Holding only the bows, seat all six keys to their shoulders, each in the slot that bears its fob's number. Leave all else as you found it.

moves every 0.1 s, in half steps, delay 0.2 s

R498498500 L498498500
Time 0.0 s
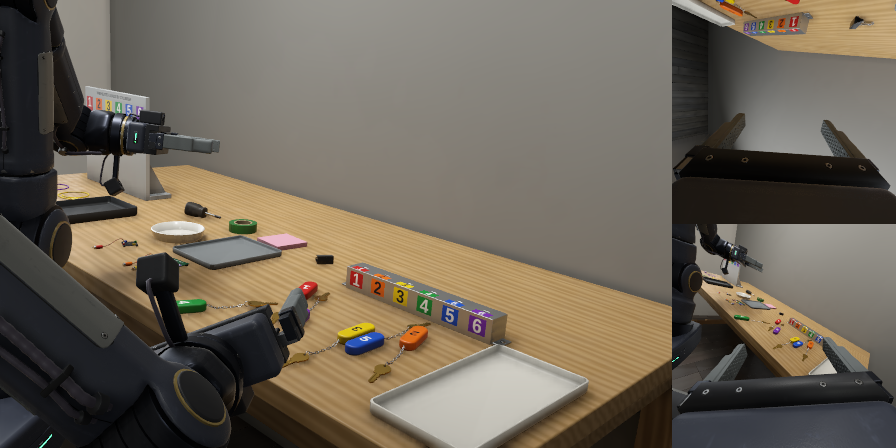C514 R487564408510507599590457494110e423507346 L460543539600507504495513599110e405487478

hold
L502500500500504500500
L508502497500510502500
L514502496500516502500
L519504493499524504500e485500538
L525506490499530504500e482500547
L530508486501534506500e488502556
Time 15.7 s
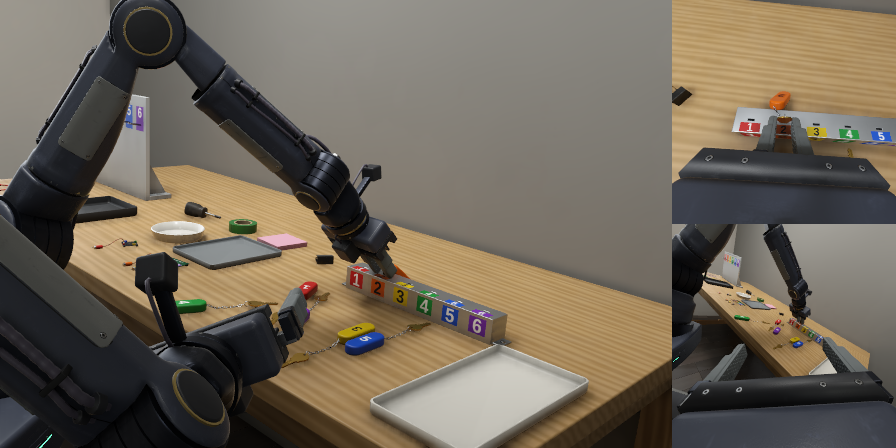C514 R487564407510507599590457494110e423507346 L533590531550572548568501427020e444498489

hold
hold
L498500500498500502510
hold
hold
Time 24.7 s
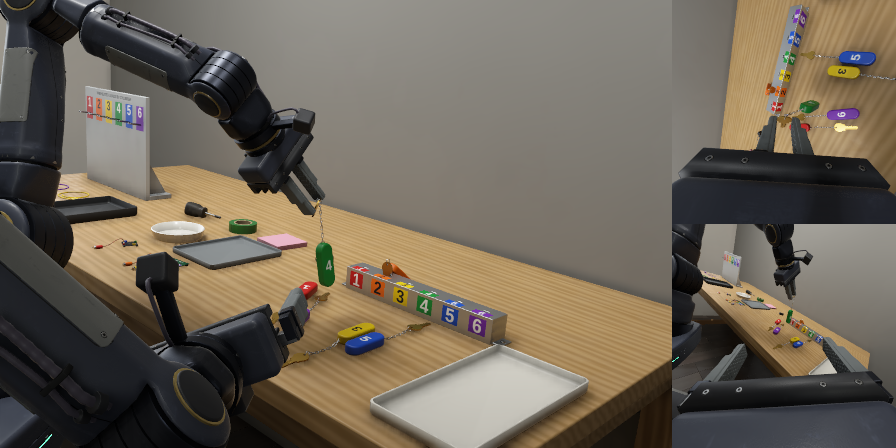C514 R487564408510507599590457494110e423507346 L509557508554574540469562428020e410491511

L617492510465444467500
L613494516467446466500
L609496525467446466500
L598500539469448468500
L590506550471452468500
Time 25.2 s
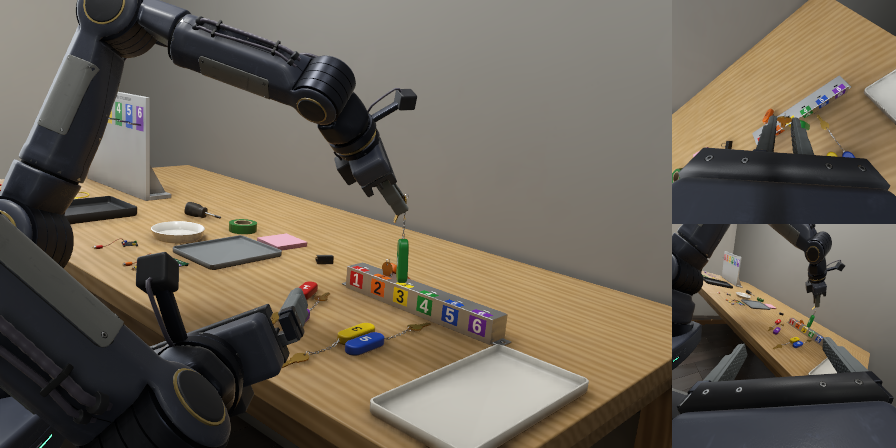C514 R487564408510507599590457494110e423506346 L540556511553572545529535411020e437497504

L581518557476460471500
L569530559481468477500
L551544547488480486500
L535552533495488491500
L510552511497494494500
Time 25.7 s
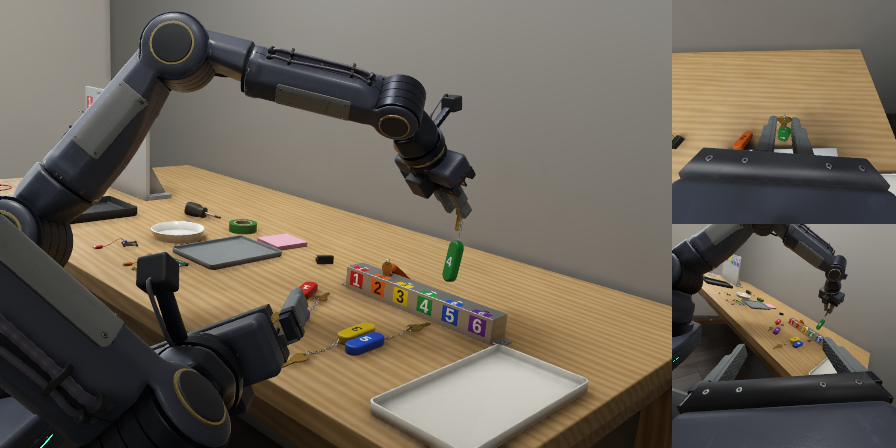C514 R487564408510507599590457494110e423506346 L562562525552570549566503425020e456508502

L486546488
L463534467
L449526455
L445518451
L451516456
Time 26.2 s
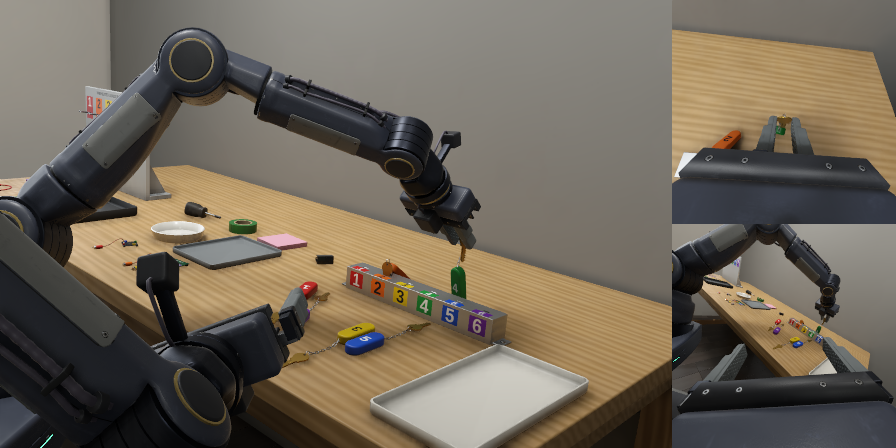C514 R487564408510507599590457494110e423506346 L561575523553569549569499428020e455507499

L463514467
L475514477
L484514488
L493510495
L498506498
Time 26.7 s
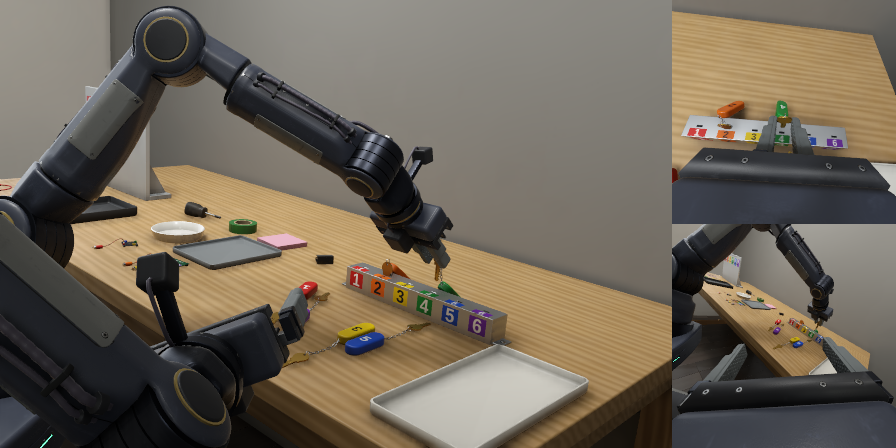C514 R487564408510507599590457494110e423506346 L551580513552569549569499427020e451503496

L498504500
hold
hold
hold
L498500500502500500500
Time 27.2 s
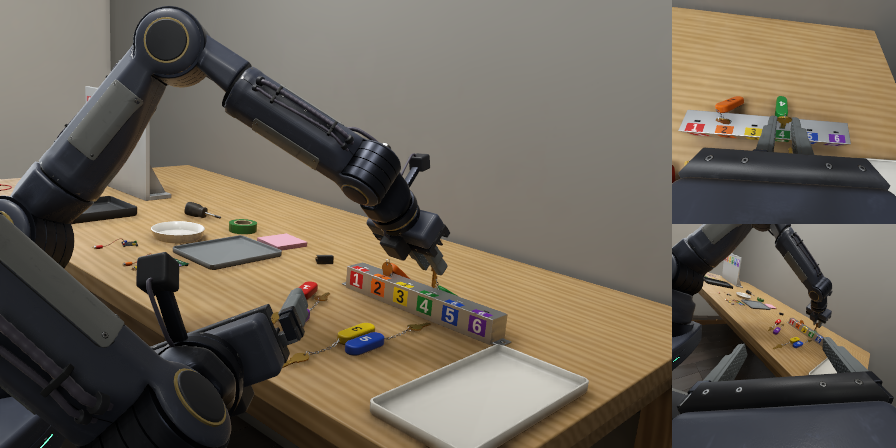C514 R487564408510507599590457494110e423506346 L550581513552570549569499428020e451503496

L498502500
L498506500
L498508500
L498508500
L498508500
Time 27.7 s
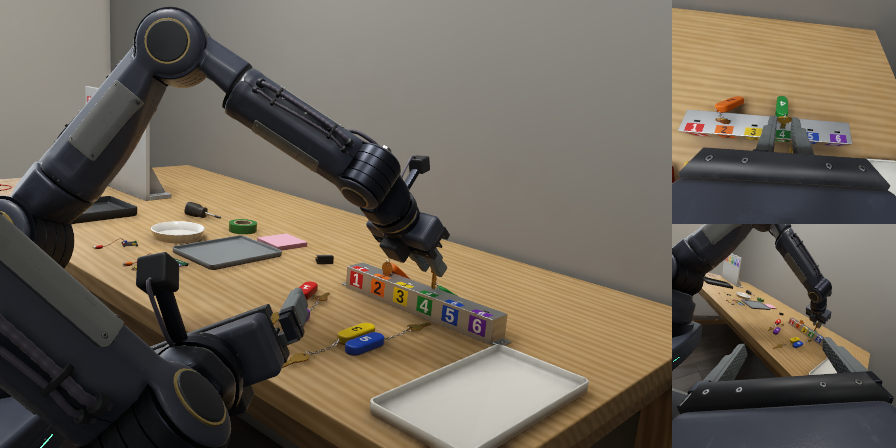C514 R487564408510507599590457494110e423506346 L550582513552569550569500428020e452504495

L498508500
L498508500
L498508500
L498508500
L498510500
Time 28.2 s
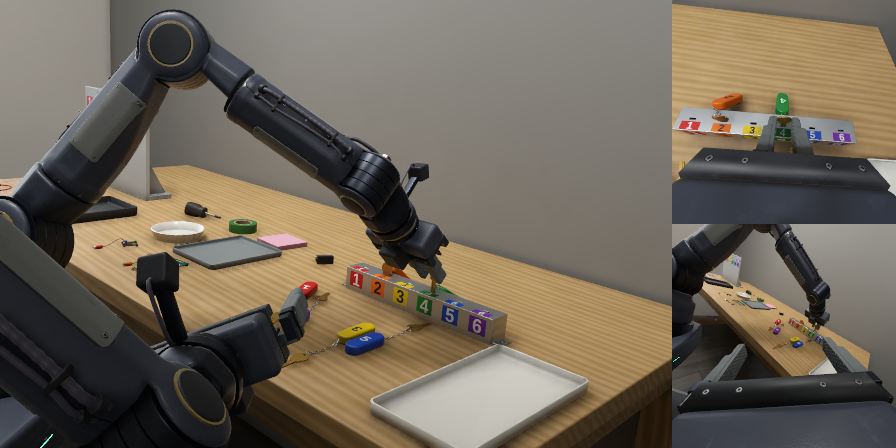C514 R487564408510507599590457494110e423506346 L550585513552569550569500428020e453505495

L498510500
L498508500
L498508500
L498510500
L498510500
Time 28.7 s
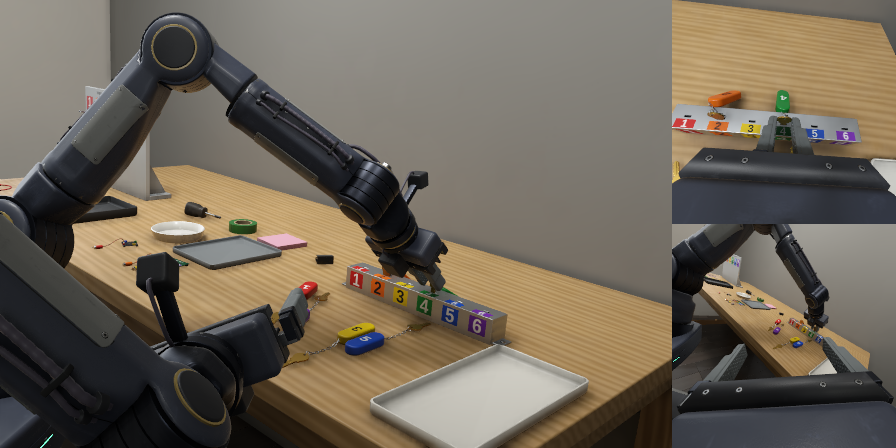C514 R487564408510507599590457494110e423506346 L550588513552569550569500428020e454505494

L498508500
L498508500
L498510500
L498498500
hold
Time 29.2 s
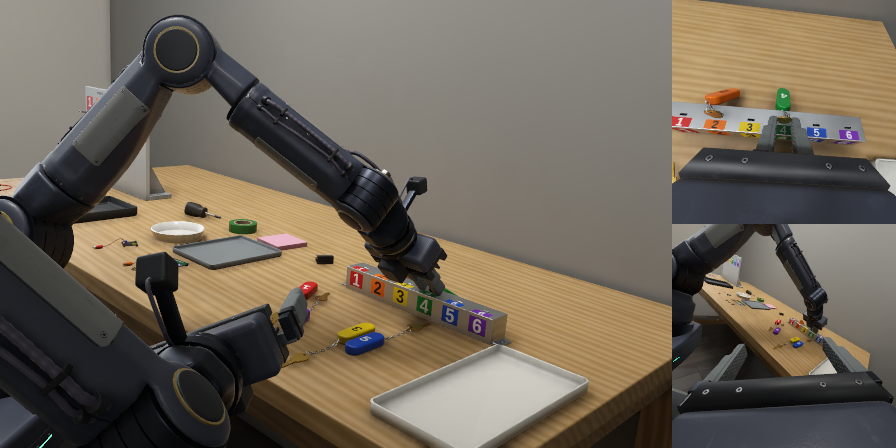C514 R486564407510507599590457494110e423506346 L550590513553568550569500428020e455506494

hold
hold
hold
hold
L498500500500500500510
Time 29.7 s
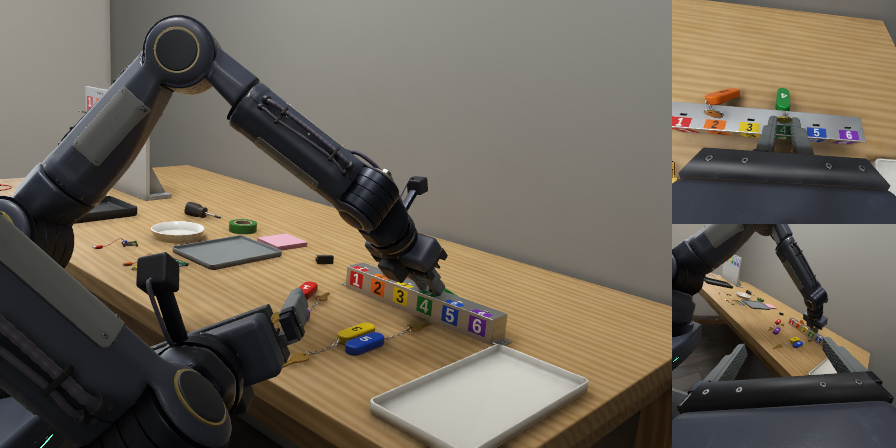C514 R487564408510507599590457494110e423506346 L550590513552569550569500428020e455506494

hold
hold
hold
L498498500
hold
